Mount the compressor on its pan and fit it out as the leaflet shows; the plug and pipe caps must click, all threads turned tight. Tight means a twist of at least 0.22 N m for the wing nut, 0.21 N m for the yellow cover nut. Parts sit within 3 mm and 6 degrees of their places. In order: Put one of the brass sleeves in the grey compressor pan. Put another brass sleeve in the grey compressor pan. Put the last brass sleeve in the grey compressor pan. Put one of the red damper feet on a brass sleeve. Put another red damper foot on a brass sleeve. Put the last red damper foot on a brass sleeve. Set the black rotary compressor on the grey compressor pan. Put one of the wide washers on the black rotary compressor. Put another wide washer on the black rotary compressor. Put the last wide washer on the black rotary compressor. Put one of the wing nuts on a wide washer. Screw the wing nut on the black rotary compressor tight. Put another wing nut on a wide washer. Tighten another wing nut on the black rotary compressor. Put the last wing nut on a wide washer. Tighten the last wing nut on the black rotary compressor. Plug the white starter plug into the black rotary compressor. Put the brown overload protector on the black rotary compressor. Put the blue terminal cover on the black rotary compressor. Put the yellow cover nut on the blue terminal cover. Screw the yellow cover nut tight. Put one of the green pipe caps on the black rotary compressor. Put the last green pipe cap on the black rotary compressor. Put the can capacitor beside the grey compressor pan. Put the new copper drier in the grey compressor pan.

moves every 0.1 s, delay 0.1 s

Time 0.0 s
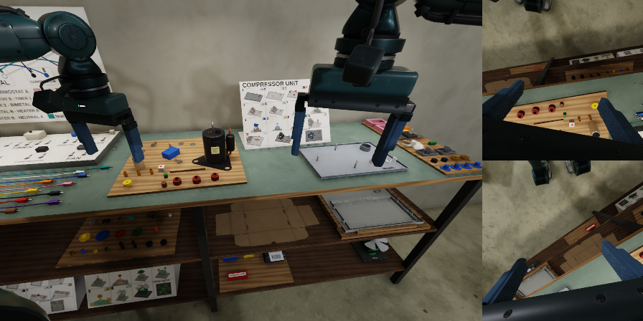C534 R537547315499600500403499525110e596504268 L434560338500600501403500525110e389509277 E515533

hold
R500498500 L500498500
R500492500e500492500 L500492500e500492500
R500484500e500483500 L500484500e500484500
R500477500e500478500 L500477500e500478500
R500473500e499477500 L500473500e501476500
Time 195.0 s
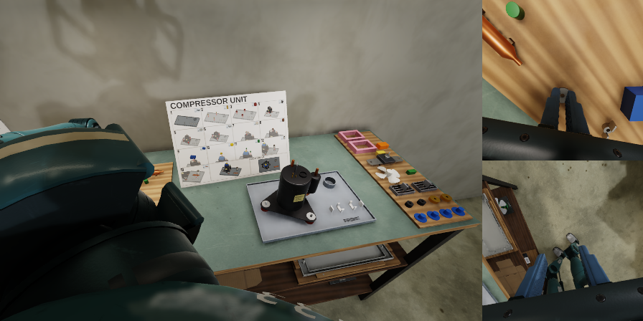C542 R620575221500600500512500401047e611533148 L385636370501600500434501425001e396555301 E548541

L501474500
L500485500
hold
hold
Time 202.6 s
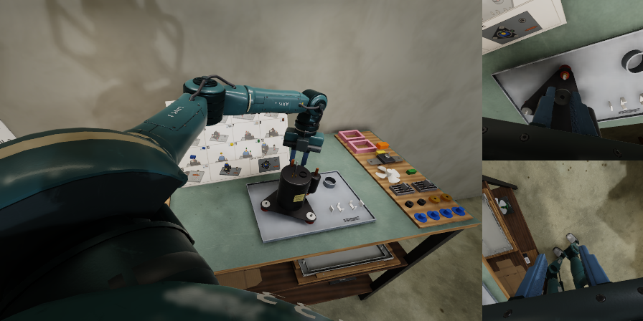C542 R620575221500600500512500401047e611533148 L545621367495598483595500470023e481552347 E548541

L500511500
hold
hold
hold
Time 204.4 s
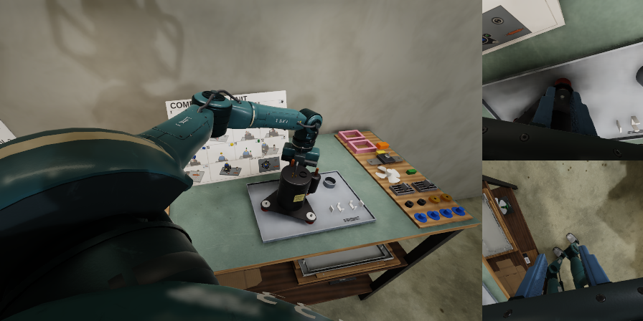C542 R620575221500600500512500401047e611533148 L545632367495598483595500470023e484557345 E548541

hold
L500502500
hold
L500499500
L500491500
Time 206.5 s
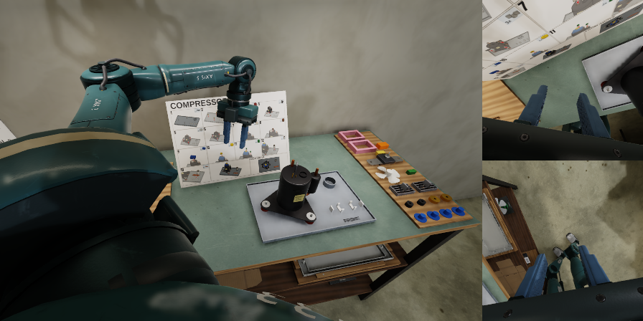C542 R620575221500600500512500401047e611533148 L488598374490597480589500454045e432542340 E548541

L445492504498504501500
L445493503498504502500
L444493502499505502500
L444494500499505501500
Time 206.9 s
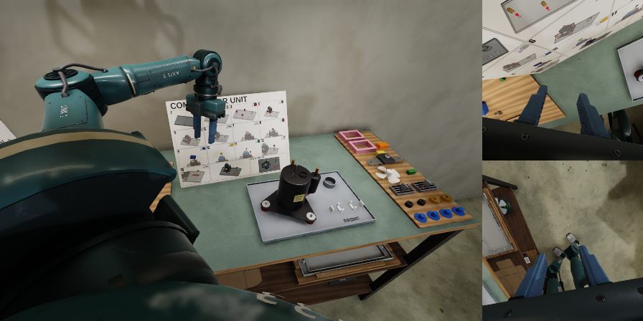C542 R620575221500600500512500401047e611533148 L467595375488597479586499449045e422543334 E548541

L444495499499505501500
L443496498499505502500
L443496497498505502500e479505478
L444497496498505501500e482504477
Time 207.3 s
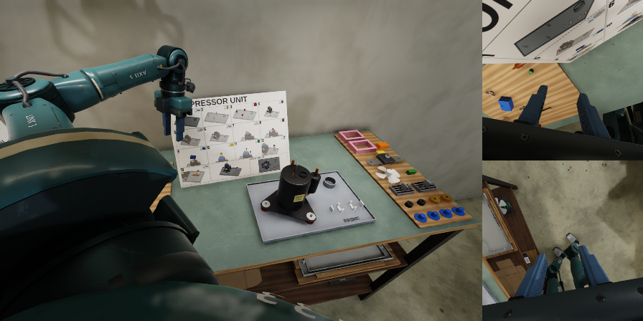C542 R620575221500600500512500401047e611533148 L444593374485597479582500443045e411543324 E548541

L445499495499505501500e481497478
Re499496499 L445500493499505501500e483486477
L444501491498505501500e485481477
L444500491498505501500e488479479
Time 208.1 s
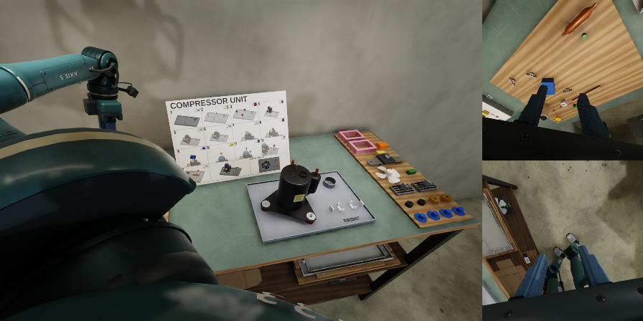C542 R620575221500600500512500401047e611533148 L396592367480595477573499432045e399534306 E548541

L445502490499506501500e495498489
L446508490499505502500e497500494
L450517491499505502500e498504497
L461531493e499511503
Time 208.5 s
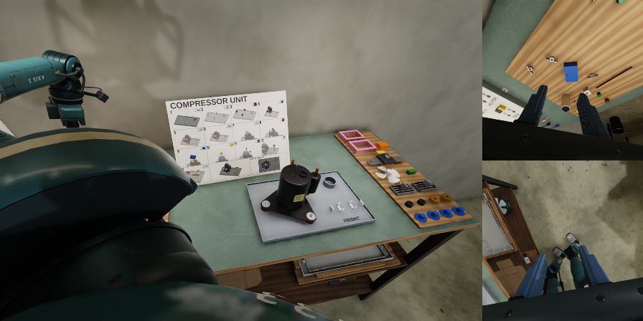C542 R620575221500600500512500401047e611532148 L371594362476594477567499426045e397533302 E548541

L474544496500502500500
L487552499
L496552500
L500546501e505517512
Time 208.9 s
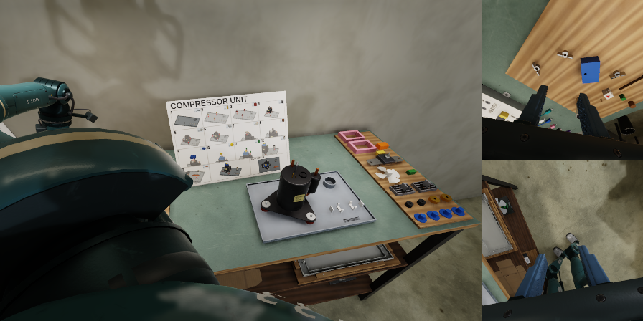C542 R620575221500600500512500401047e611533147 L361613360475594477565499424045e398540306 E548541

Re500500500 L501538501e505516510
L501529500e505511508
L500520500e504508506
L500510500
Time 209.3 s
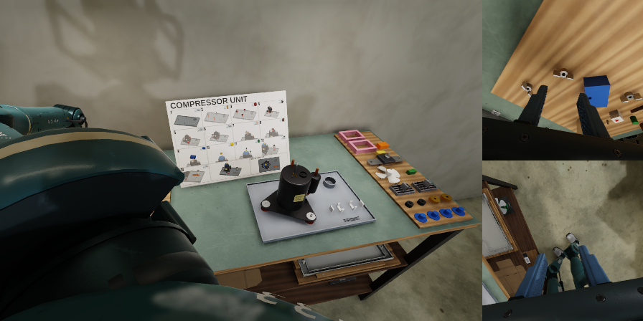C542 R620575221500600500512500401047e611532147 L361627360475594477565499424045e400545309 E548541

hold
L500500500
hold
L500501500
L500506501
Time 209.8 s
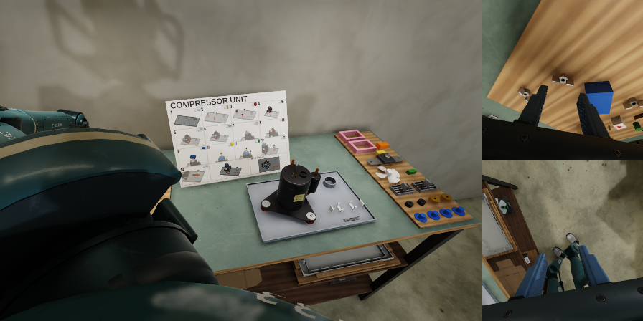C542 R620575221500600500512500401047e611532148 L361630360475594478565499424045e400546310 E548541

L500512502501499500500
L500515502
L500514502
L500511501
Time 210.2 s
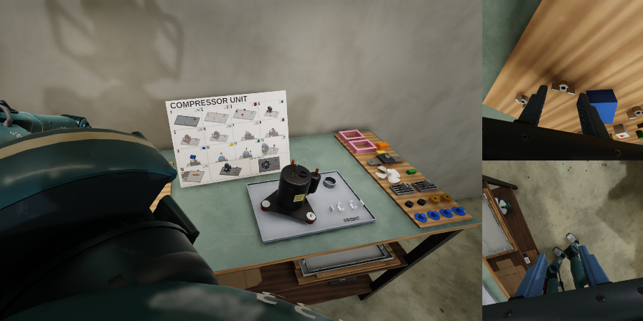C542 R620575221500600500512500401047e611532148 L361635361475594478566500425045e402548313 E548541

L500508501
hold
hold
hold
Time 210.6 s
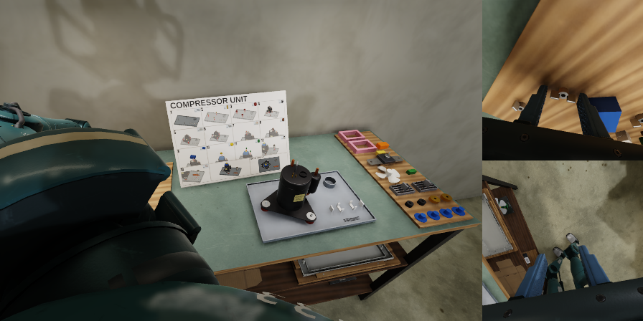C542 R620575221500600500512500401047e611532148 L361637361475594478566500425045e403549314 E548541

L500500500500500501460
L500500500500500501460
L500500500500500500460
L500500500500500500464
hold
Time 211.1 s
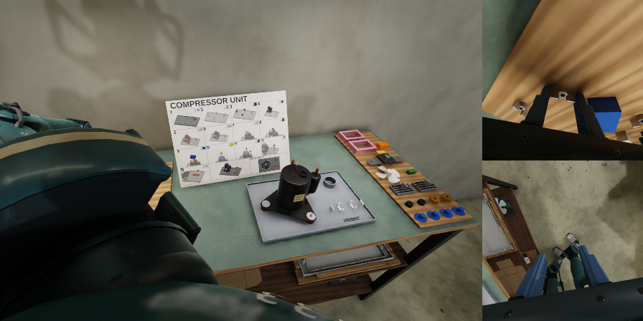C542 R620575221500600500512500401047e611532148 L361637361475594478566500425035e403549314 E548541

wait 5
L500501499
hold
hold
L501493499
L503484499500500499500
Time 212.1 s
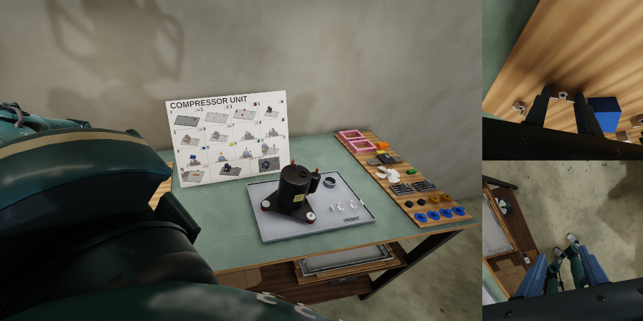C542 R620575221500600500512500401047e611532147 L361636361474594478566501425035e402548313 E548541

L510479500501502498500
L521479501503504496500
L534478503506506494500
L544477504507507493500e486489471
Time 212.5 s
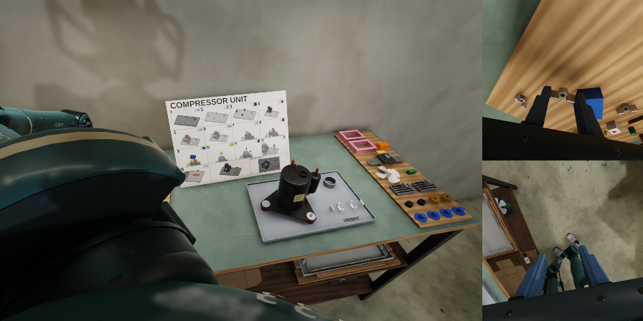C542 R620575221500600500512500401047e611532147 L369627362478596484562501421035e397542305 E548541

L550476505508508492500
L552476504507508491500
L553478503507508491500
L553481502506508491500e495499485
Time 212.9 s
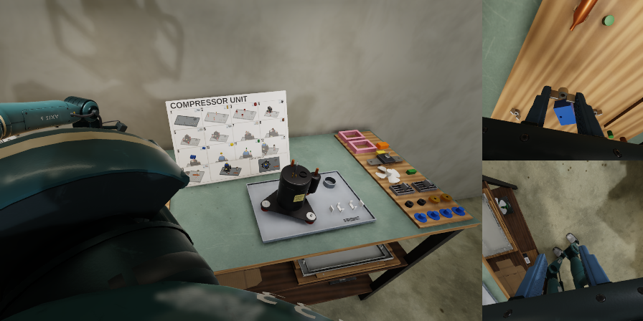C542 R620575221500600500512500401047e611532148 L391617364488599497552504415035e394538295 E548541

L554484500504509491500e497502491
L555487498502511492500e499502497
L555490496499512494500e502499506
L555492494497513496500e504501512
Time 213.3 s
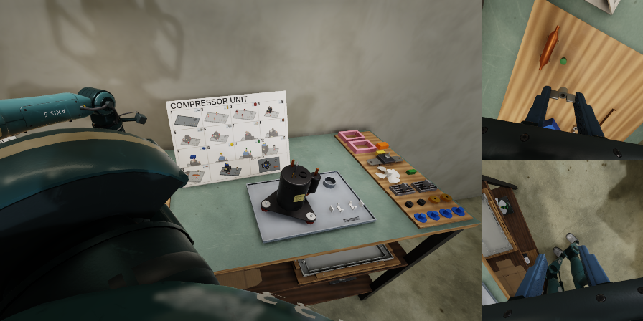C542 R620575221500600500512500401047e611532148 L413611364498600502539503408035e393539293 E548541

L555495492496514498500
L555496491496514498500
L554498487495513498500
L552499484495513499500
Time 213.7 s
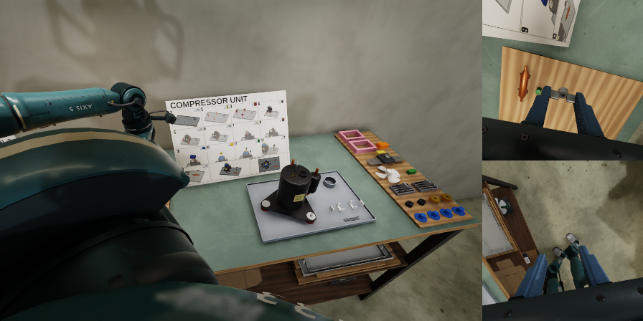C542 R620575221500600500512500401047e611532148 L436609360501600496520496402035e396539301 E548541

L550500478496513499500e508504518
L547501473496513499500e508506517
Re501503501 L541502469494515498500
L534503466492516498500
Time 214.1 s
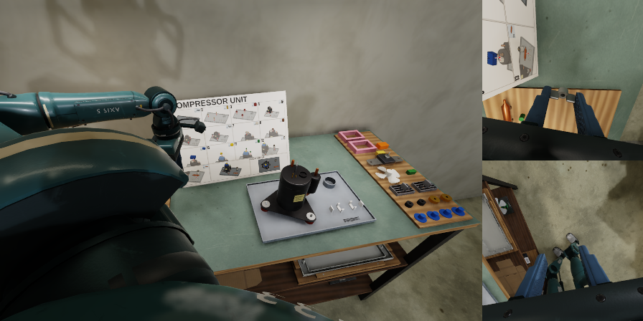C542 R620575221500600500512500401047e611533148 L456610350501599490500490401035e400541309 E548541

L529504463492517499500
L526503460492517500500
L523504455492517500500
L522505453492517500500
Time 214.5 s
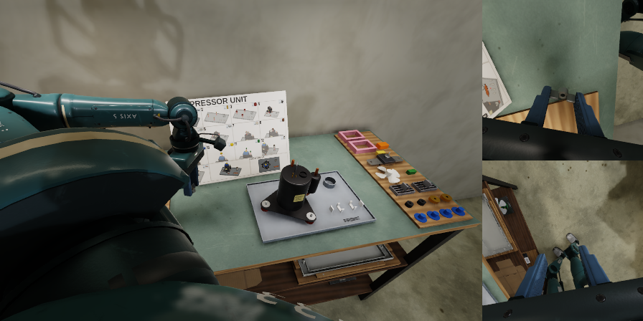C542 R620575221500600500512500401047e611533148 L468611333497598479475479405035e403541315 E548541

L523506453492517501500
L526506455492517502500
L529505461492517502500
L532504469493517502500
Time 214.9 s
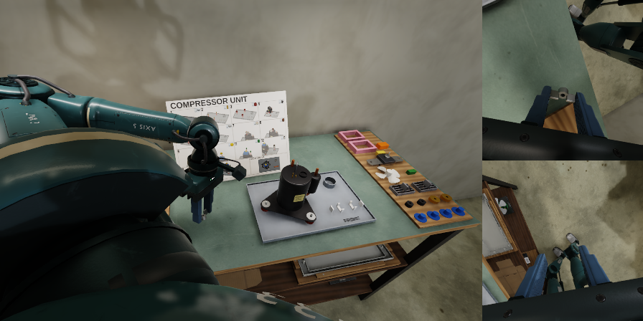C542 R620575221500600500512500401047e611533148 L479614315488595470454468417035e414543327 E548541

L536504478497516503500
L541505486501515503500
L546505496507513502500e566512532
L549505505513511500500e568505525
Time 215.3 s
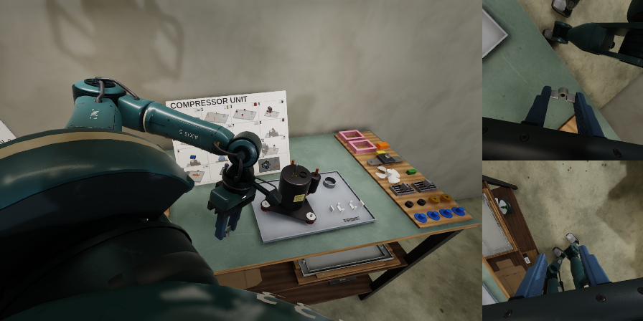C542 R620575221500600500512500401047e611533148 L494616308478593472440464429035e431548339 E548541

L551504514515510499500e566504517
L551503520514510499500e560504510
L552502523513509499500e556502505
L551502525512508499500e551500501
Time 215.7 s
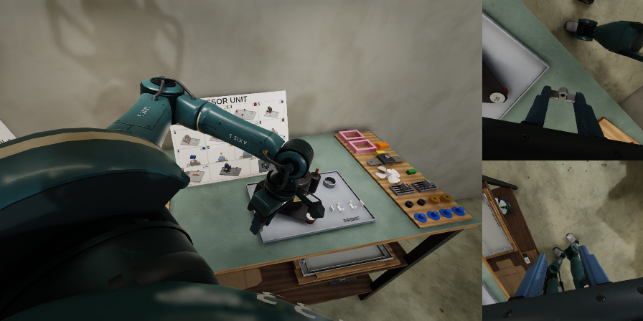C542 R620575221500600500512500401047e611533148 L518617316475597497428480433035e464551348 E548541

L551502525512508499500e548498498
L551502525512509498500
L551502525512509497500
L548502524511508497500
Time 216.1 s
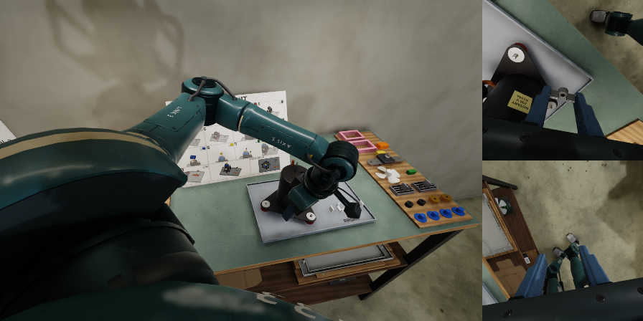C542 R620575221500600500512500401047e611533148 L539618327478596516420492440035e484550346 E548541

L540503520510507498500
L530506515508506498500
L517511509
L506515504
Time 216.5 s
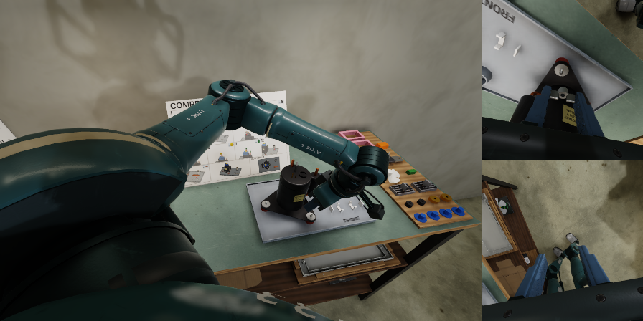C542 R620575221500600500512500401047e611533148 L552621334481594528416500446035e494551343 E548541

L501511501
hold
hold
hold
hold
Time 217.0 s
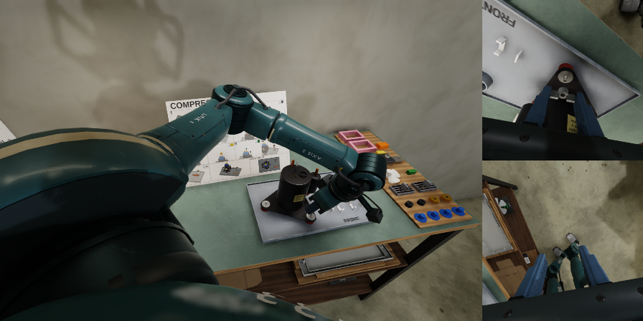C542 R620575221500600500512500401047e611533148 L552624334482594528416500446035e495553343 E548541

hold
hold
L500500501
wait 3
L500504499
L500509498
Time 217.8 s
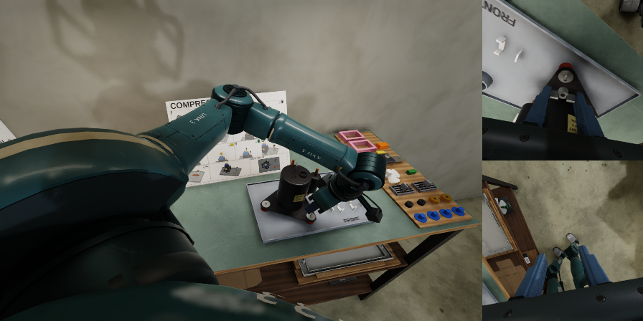C542 R620575221500600500512500401047e611533148 L552624334482594528416500446035e495553343 E548541

L500511498
L501509499
L501507499
L500506500
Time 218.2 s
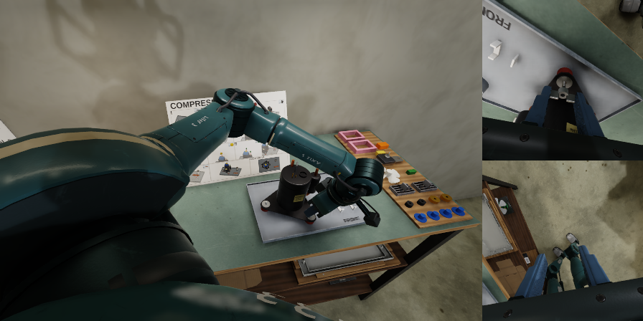C542 R620575221500600500512500401047e611533148 L552627334481594528416500446035e495554342 E548541

L500505500
L500504500
hold
hold
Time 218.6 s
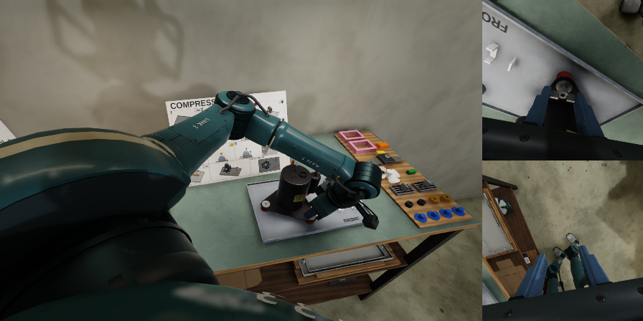C542 R620575221500600500512500401047e611533148 L552630334481594528416500446035e496556342 E548541

L500500500
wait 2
L500501500
L500502500500501500500
L500502500500508500500
L500501500500515500500
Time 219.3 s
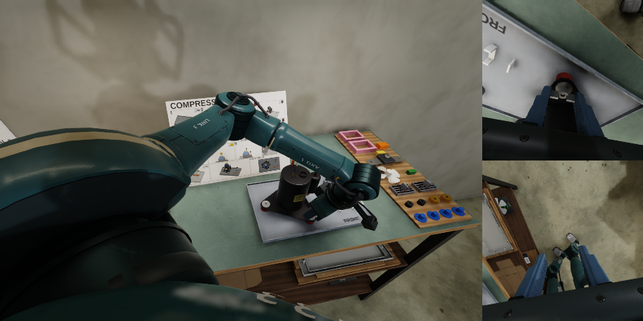C542 R620575221500600500512500401047e611533148 L552630334482594529415500447035e496556342 E548541

L500501500500518500500
L500501500500518500510
L500501500500512500509
L500500500
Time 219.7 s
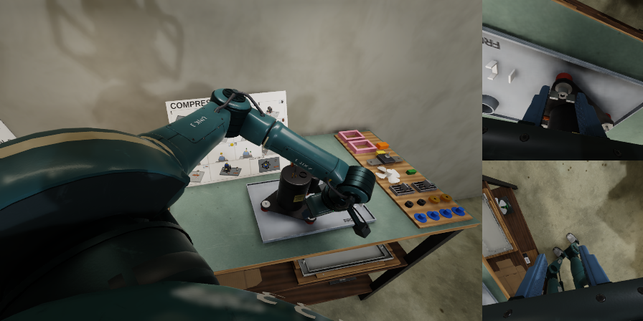C542 R620575221500600500512500401047e611533148 L552631334490594533404500471044e493555343 E548541

hold
L500500500500498500500
L498500503500492500500
L496499504500485500500
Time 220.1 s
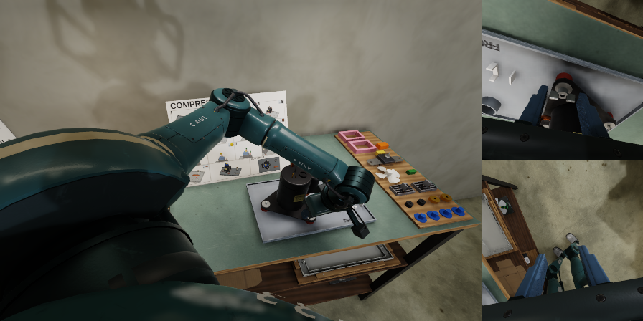C542 R620575221500600500512500401047e611533148 L552631334489594532405500467044e493555343 E548541

L493499501500481500500
L492500496500480500500
L496500492500481500500
L500500489500481501500
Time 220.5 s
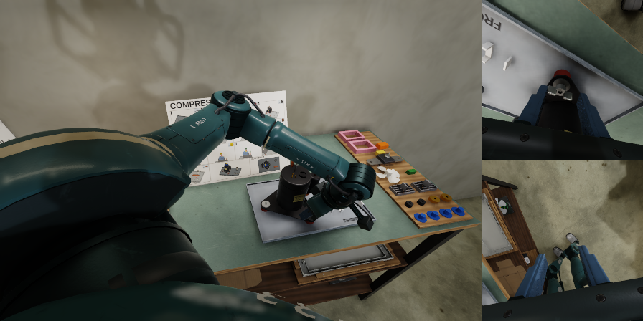C542 R620575221500600500512500401047e611533147 L550630333481594528418501443045e494556342 E548541

L504500485499481501500
L507500483499481501500
L507500484500481501500
L504500484500481501500
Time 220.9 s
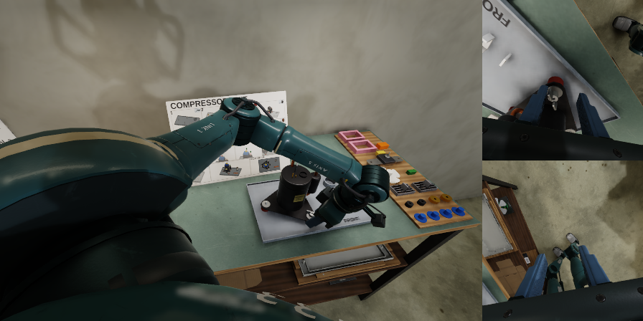C542 R620575221500600500512500401047e611533148 L553630328473594522437500422044e500559339 E548541

L499500485500481500500
L496500486500481500500
L493500491500481500500
L491500497500482500500
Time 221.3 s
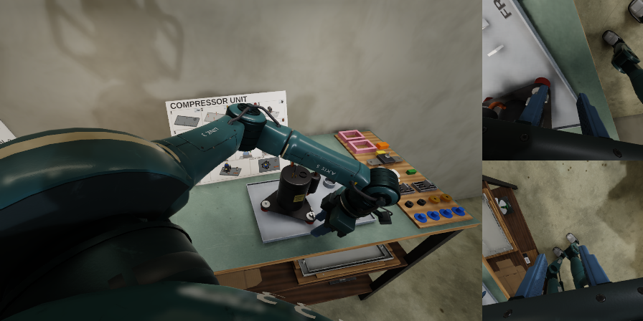C542 R620575221500600500512500401047e611533148 L552630322468594514461500408044e501561338 E548541

L486501503500488500500
L484501506
L485501509
L489501513
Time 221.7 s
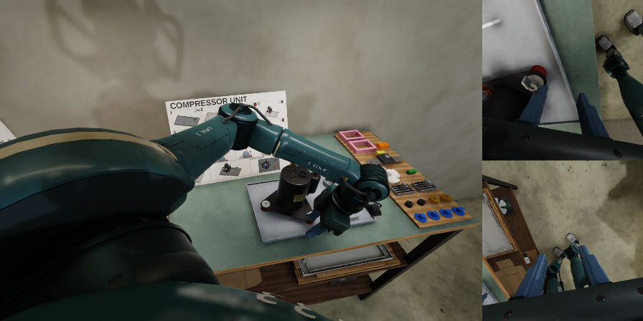C542 R620575221500600500512500401047e611533148 L547630324467594510471500404044e496561341 E548541

L496500516
L503500517
L509500515
L514500512
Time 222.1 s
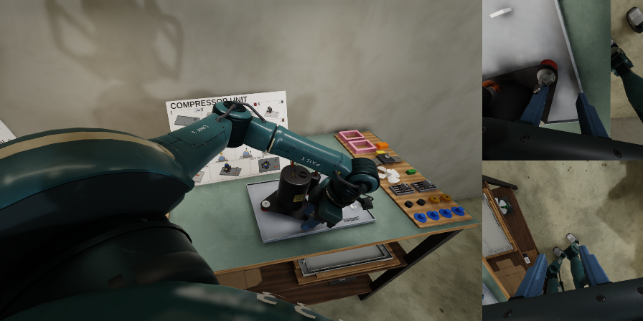C542 R620575221500600500512500401047e611533148 L546631329467594510470499404042e495561342 E548541

L517501504
L519501497
L519500492
L515500490
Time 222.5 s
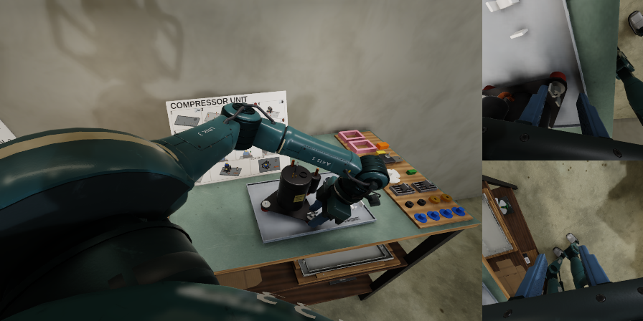C542 R620575221500600500512500401047e611533148 L553631330467594510471500404044e499561339 E548541

L508500487
L501500484
L495500484
L490500485
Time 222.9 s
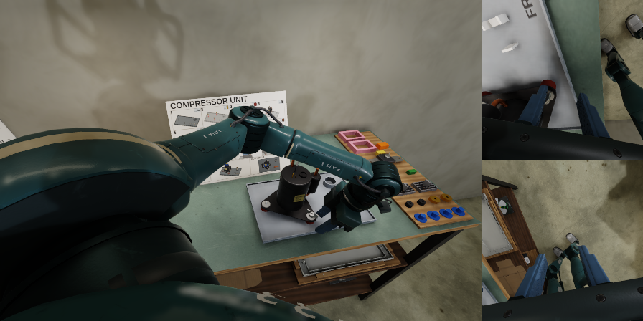C542 R620575221500600500512500401047e611533147 L555631325467594511471501404044e503561337 E548541

L485500492
L483500500
L482500506
L483500508
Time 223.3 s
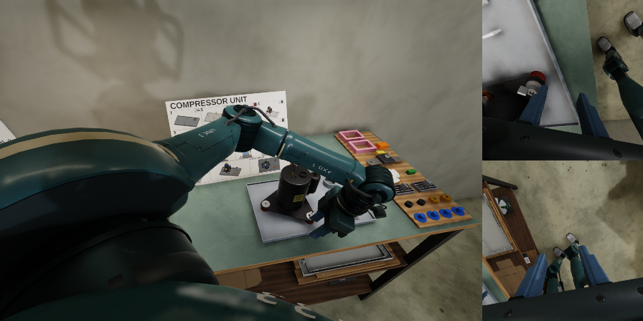C542 R620575221500600500512500401047e611533148 L550631322468594510470500405044e500561339 E548541

L487501511
L494501514
L498500511
hold
